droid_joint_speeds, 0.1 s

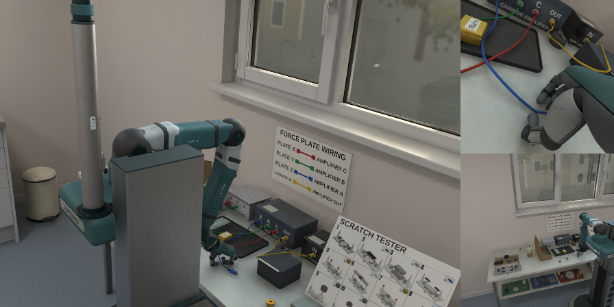R joints 96 83 121 -61 20, 46 -353 -4, 20 -5 -98, -38 -92 -3, 11, tips 18 29 107, 18 66 108, 6 45 71. Torso joints 872. Base. Camera -1092 573 1012, 72 -59 -36, -62 -78 6

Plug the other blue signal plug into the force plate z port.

[0.00, 0.00, 0.00, 0.00, 0.00, 0.88, 0.000, 0.000, 0.000, 0.000, 0.000, 0.000, 0.000, -0.001, 0.015, 0.000, 0.000, 0.000, 0.00]
